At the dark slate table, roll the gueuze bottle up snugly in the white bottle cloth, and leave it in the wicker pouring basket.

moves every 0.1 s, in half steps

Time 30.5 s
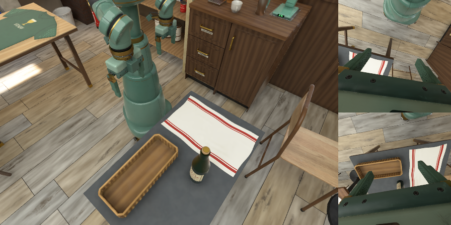C553 R466617372500600500558500581110e437573437 L497639462500600500559500581110e496575535

hold
R498498499
R495496489495496504500
R491492474488490506500
R485484458482482512500
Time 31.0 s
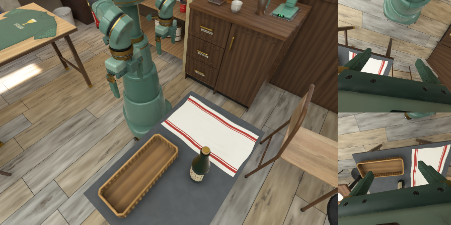C553 R466617371498600497556503583110e437573436 L497639462500600500559500581110e496575534

R479474442476474517500
R473464426468470522500
R471450412462464530500e498492479
R470432396458458536500e498490474
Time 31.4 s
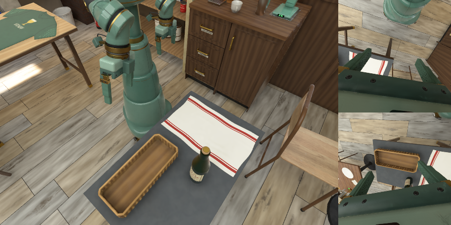C553 R460609353484594471531532589110e436571432 L497639462500600500559500581110e496575534

R474412387453452543500e495488472
R480390382449448552500e490488469
R488364380445446562500e488486465
R499342385441446571500e486484464
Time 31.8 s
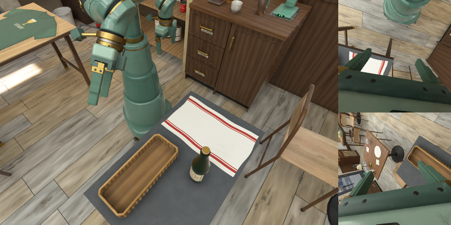C553 R456589331472572436486562577110e434568424 L497639462500600500559500581110e496576534

R517322398440446580500e487480462
R536308416439448589500e486478461
R555298438436452597500e481478460
R574298463436456604500e480476459
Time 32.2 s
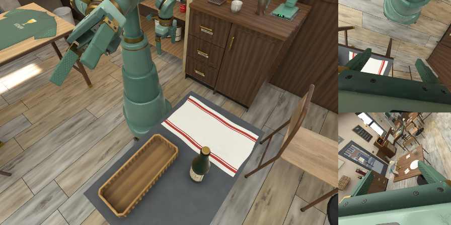C553 R463544308480509403416550522110e432563415 L497639462500600500559500581110e496575534

R594310490434462610500e478472458
R611330516430468612500e475470459
R622358538428474615500e474468460
R625392555427480617500e473468462
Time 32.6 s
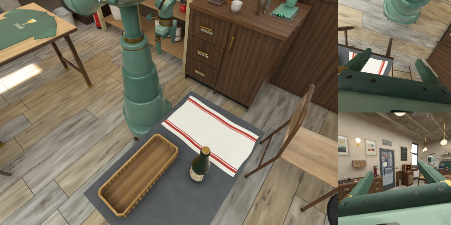C553 R487507310520458412405469493110e428556406 L497639462500600500559500581110e496575534

R625428565426484614500e472466463
R618468569424486613500e471466465
R603502566427490610500e469464467
R586534559429492606500e470464470
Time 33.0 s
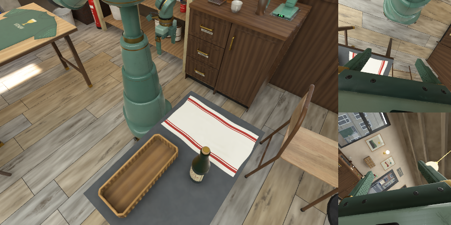C553 R512499324568455442461411524110e422549399 L497639462500600500559500581110e496575534

R565554550430490602500e472466473
R544576535434492595500e473468476
R523580523439492589500e474466477
R503586509445492583500e476470481
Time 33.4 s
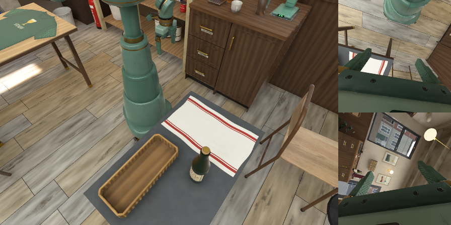C553 R523514331592491462521429567110e417542394 L497639462500600500559500581110e496575534

R487584498451492578500e478470482
R475576490457492570500e481472485
R467566487464494560500e485476487
R466554486472494551500e487480491
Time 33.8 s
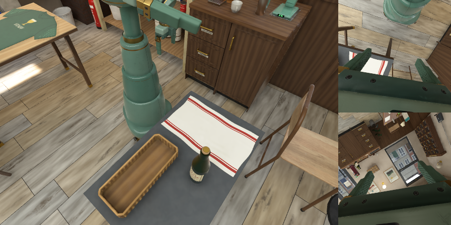C553 R518532329589527464543474587110e412536391 L497639462500600500559500581110e496575534

R467542487478496543500e490484493
R474532489483496532500e492488494
R478522492489498524500e495492497
R488510496494500513500
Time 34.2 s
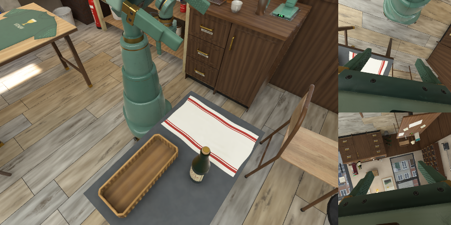C553 R512540327581544461544498590110e410534389 L497639462500600500559500581110e496575534

R496502499
hold
hold
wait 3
R501498503
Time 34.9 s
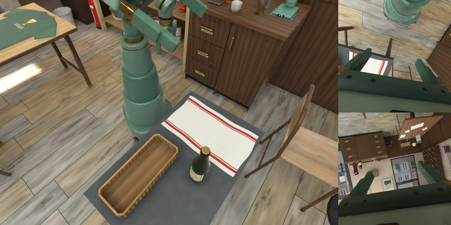C553 R511540327580545461544500590110e410534389 L497639462500600500559500581110e496575534

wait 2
R500498500
hold
R499500502
R499504502e499504497 L499504502e499508502
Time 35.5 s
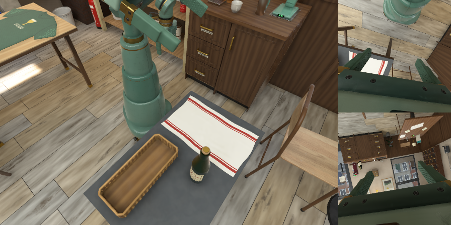C553 R511540327580545461544500590110e410534389 L497640462500600500559500581110e496575534

R500510500e499510497 L499512502e499514502
R500518500e501516498 L500518500e500520500
R500524500e500522500 L500524500e500526500
R499530502e500530500 L500530500e500532500
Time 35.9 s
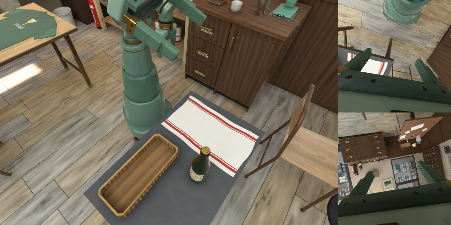C553 R511545327580545461544500590110e410537389 L497645462500600500559500581110e496580534

R499536502e500536500 L500536500e500538500
R499542502e500538500 L500542500e500540500
R500546500e500540500 L499548502e503540499
R500548500e500542500 L499550502e503540499
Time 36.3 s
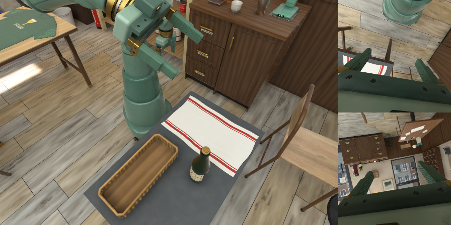C553 R511555327580545461544500590110e410546389 L497655462500600500559500581110e496588534

R501544503e500540500 L502542501e500542500
R501540503e501540498 L500538500e500542500
R499538502e501540498 L499538502e500542500
R500538500e501538498 L499540502e500542500
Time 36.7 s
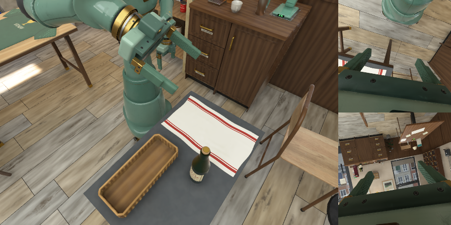C553 R511565327580545461544500590110e409555389 L497664462500600500559500581110e496597534

R500538500e501538498 L500540500e500540500
R500540500e501540498 L500540500e500540500
R499542502e501540498 L500540500e500540500
R499540502e501538498 L499540502e500540500
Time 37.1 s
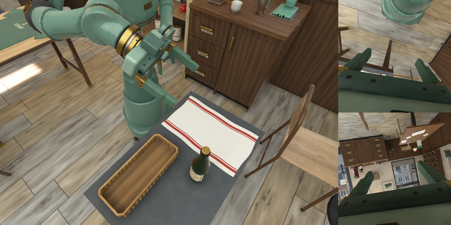C553 R511574327580545461544500590110e409564389 L497673462500600500559500581110e496606534

R499536502e501536498 L499538502e502540501
R502536501e501538498 L500536500e502540501
R502536501e502538497 L502536501e500540500
R500538500e499538497 L500536500e500540500
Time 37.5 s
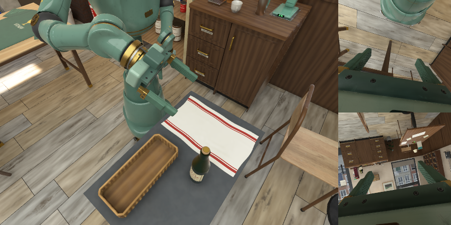C553 R511582327580545461544500590110e409573389 L497682462500600500559500581110e496615534

R497540501e499538497 L500542500e501540498
R499542502e499540497 L500542500e501540498
R500540500501500503500e501538498 L499538502e500542500
R500538500e501538496 L499538502e502542501
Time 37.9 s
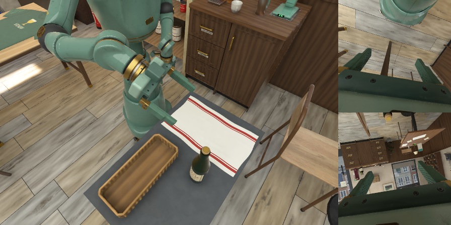C553 R511592326580546461544500590110e409581388 L497691462500600500559500581110e496624534

R501536503e499540497 L500538500e502542501
R501536503e497540498 L500536500e500542500
R500540500e497540498 L500540500e500542500
R500540500e497540498 L500542500e500542500
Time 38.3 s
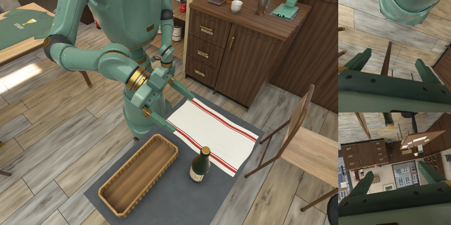C553 R511599327580546461544500590110e409590388 L497699462500600500559500581110e497634534

R500542500e497542498 L500542500e503542499
R500540500e497540498 L499540502e502542501
R500536500e498538496 L499536502e502542501
R499538502e498538496 L499538502e502542501
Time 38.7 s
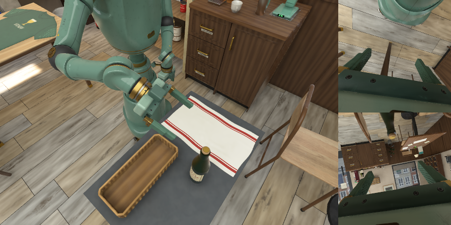C553 R511609326580546461544500590110e408599387 L497709462500600500559500581110e497643535

R499540502e497540498 L500540500e501542498
R500540500e498540496 L500540500e501542498
R502540501e498538496 L500540500e503542499
R502538501e498538496 L501538503e502542501
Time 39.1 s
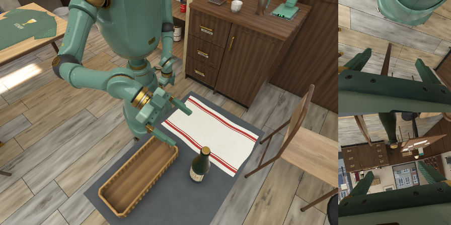C553 R511619327580546461544500590110e408608386 L497718462500600500559500581110e497653534

R500538500e496538495 L501536503e500542500
R499538502e496538495 L500538500e501542498
R499540502e495538497 L500542500e503542499
R500538500e496536495 L500540500e503542499
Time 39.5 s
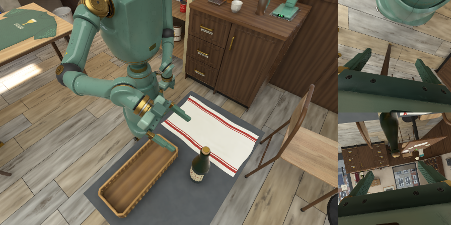C553 R511628326580546461544500590110e407616385 L497727462500600500559500581110e498662535

R502538501e496536495 L500538500e503542499
R501538503e496536495 L500538500e503542499
R499536502e495536494 L500538500e502542501
R500530500e495532494 L500532500e500544500
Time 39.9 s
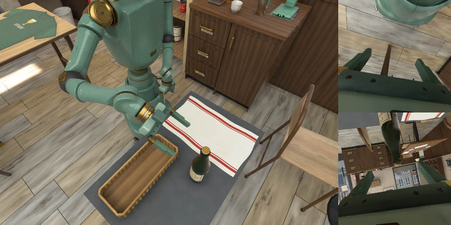C553 R511636327580546461544500590110e406624384 L497735462500600500559500581110e498671535

R500524500e496530492 L499526502e499544502
R499518502e496522495 L499522502e499532502
R499512502e497514498 L502516501e500518500
R499506502498498499500e496506499 Le501508498
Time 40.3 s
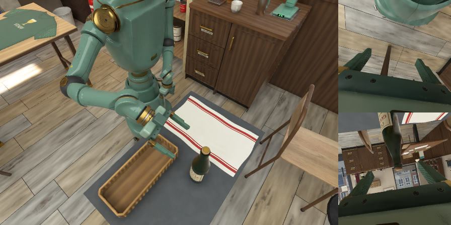C553 R511640327580546461544500590110e405629383 L497739462500600500559500581110e498679535

Re497500501
hold
hold
hold
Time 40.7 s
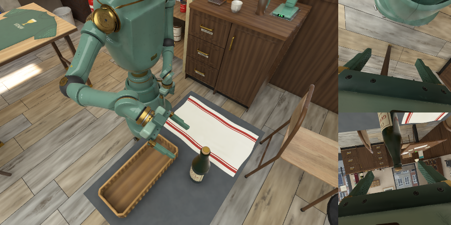C553 R511640327580545461543500590110e405629383 L497739462500600500559500581110e498679535

hold
R500502500 L500504500
R500514500e499510497 L499514502e500516500
R500532500e497522493 L499530502e500534500
R503546499e496532492 L499544502e503544499
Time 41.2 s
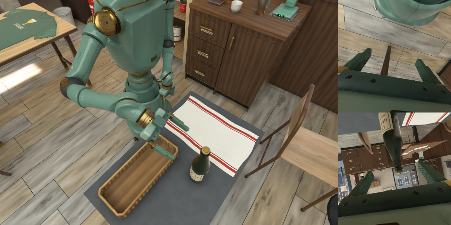C553 R511644327580546461543500590110e404632382 L497743463500600500559500581110e498682535

R503554499502500501500e496536495 L498550499e506544499
R502550501e496534495 L499548502500500500500e504542498
R499542502e495530494 L499542502e503542499
R499538502e495530494 L500540500e503542499
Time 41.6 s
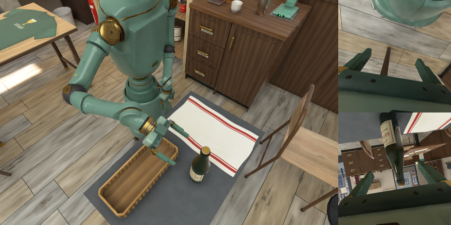C553 R511655326580546461544500590110e404639381 L497754463500600500559500581110e499692535

R499536502e495528494 L500538500e503542499
R500536500e495526494 L500536500e503542499
R499530502498500499500e493522493 L500532500e503542499
R501516503e493516493 L501520498e500538500
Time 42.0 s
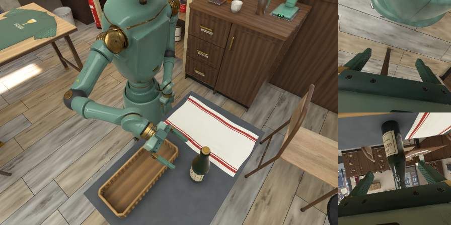C553 R511663326580546461544500590110e402645379 L497762463500600500559500581110e500701535

R499502502 Le497520501
L500500500
hold
R501502503
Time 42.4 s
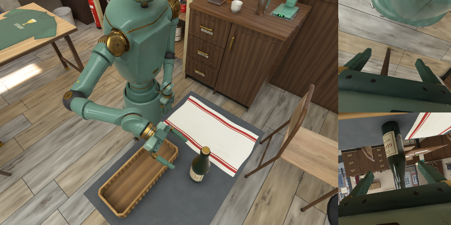C553 R511663327580546461544500590110e402645379 L497763462500600500559500581110e500704535

hold
R503502499
R512508496
R525516488
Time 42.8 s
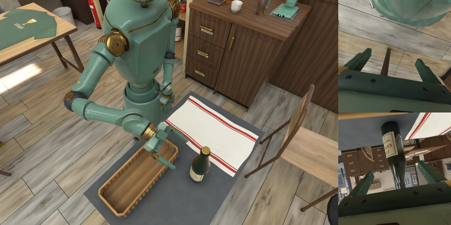C553 R512664326580546461544500590110e403647378 L497763462500600500559500581110e500704535

R544526479
R560534473
R565538472501502498500
R561536474
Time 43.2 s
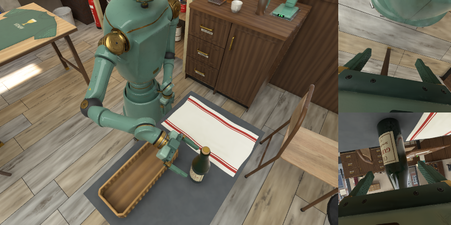C553 R523670322580546462543500590110e418657378 L497763462500600500559500581110e500704535

R548526480
R535518485
R521512490
R512506494
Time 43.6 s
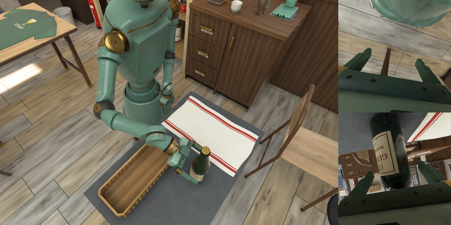C553 R533676317580545461544499590110e429660378 L497763462500600500559500581110e500704535

R504502498
hold
hold
R500498500500500500460
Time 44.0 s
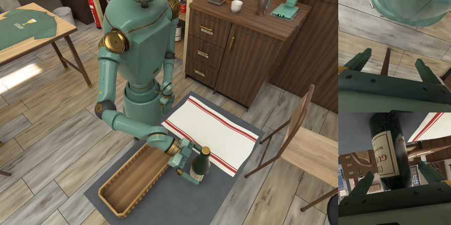C553 R534676317580545461544499590110e430660378 L497763462500600500559500581110e500704535

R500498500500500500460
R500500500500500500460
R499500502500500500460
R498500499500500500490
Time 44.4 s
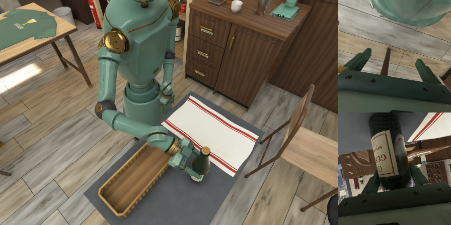C553 R534676317580545461544500590067e430660378 L497763462500600500559500581110e500704535

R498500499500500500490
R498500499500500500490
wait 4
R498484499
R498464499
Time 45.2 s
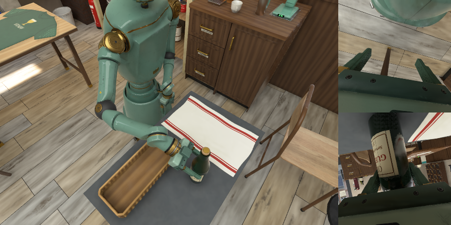C553 R534675317580546461544500590067e430660378 L497763462500600500559500581110e500704535

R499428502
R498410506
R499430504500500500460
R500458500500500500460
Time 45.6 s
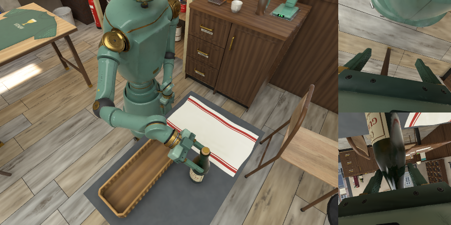C553 R534659317580545461544500590052e430654375 L497763462500600500559500581110e500704535

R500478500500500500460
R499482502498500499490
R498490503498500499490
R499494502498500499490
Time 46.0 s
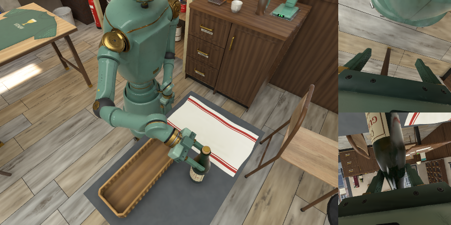C553 R534658317580546461544500590053e431653375 L497763462500600500559500581110e500704535

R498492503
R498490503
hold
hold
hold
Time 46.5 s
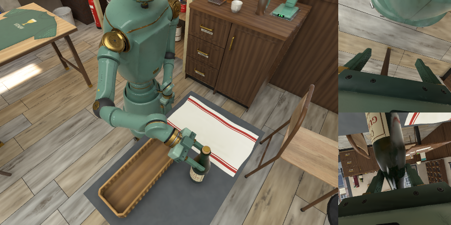C553 R534658317580545461544500590053e431653375 L497763462500600500559500581110e500704535

R499500502500500500540
R498502503500500500540
R498504503500500500540
R500504500500500500517
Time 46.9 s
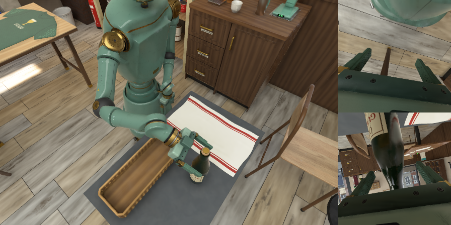C553 R534658317580545461544500590110e430654375 L497763462500600500559500581110e500704535

hold
hold
hold
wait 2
R499508502
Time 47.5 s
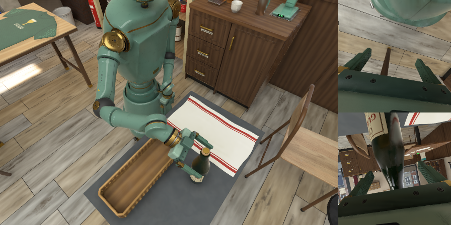C553 R534658317580545461544500590110e431654375 L497763462500600500559500581110e500704535

R499520502
R500538500
R501550498
R499556497
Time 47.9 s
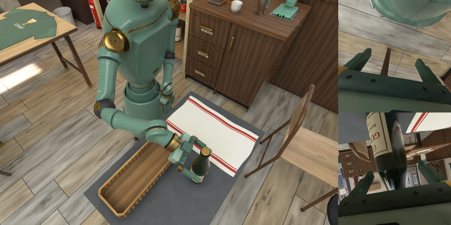C553 R534668317580545461544500590110e430657376 L497763462500600500559500581110e500704535

R499554497
R500542500
R498526499
R497510501
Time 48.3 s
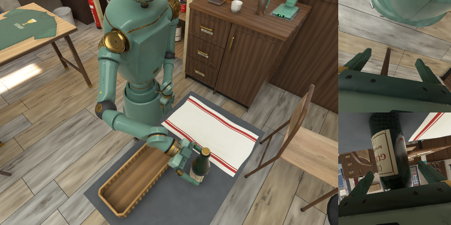C553 R534676316580545461544500590110e430660378 L497763462500600500559500581110e500704535

R499502502
hold
R502498501500500500460
R500500500500500500460
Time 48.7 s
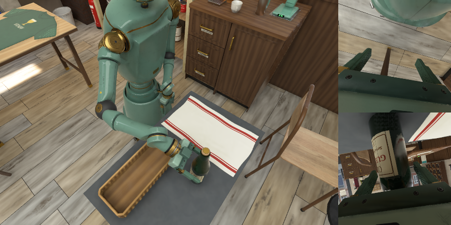C553 R534676316580545461544500590075e430660378 L497763462500600500559500581110e500704535

R499500502500500500460
R499498502500500500460
R500498500500500500490
R499498502500500500490
R499498502500500500490
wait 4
R499482502
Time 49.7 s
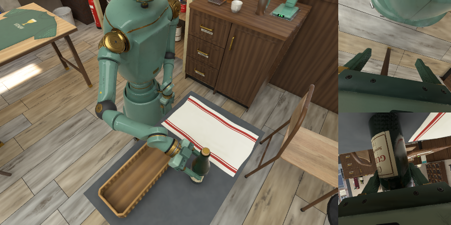C553 R534676316580545461544500590067e430660378 L497763462500600500559500581110e500704535

R499462502
R499426502
R496406502
R496418502
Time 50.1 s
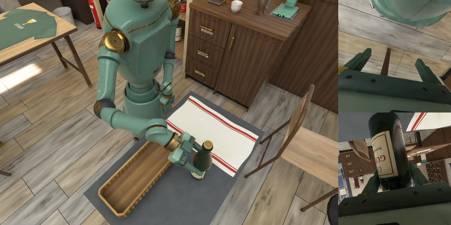C553 R534664316580546461544500590067e430656376 L497763462500600500559500581110e500704535

R499446502
R499472502
hold
hold
R499494502
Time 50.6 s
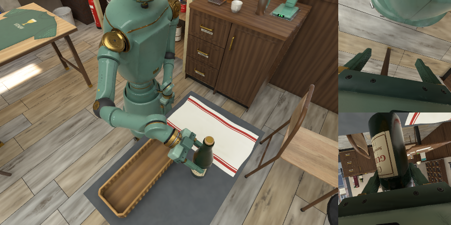C553 R534658316580546461544500590067e431653375 L497763462500600500559500581110e500704535

R499494504 L502498501498500499490
R501494513498496503500 L503490502498504499500
R505494525498492511500 L505478503500510500466
R510492546495488518500 L509462504500518500500
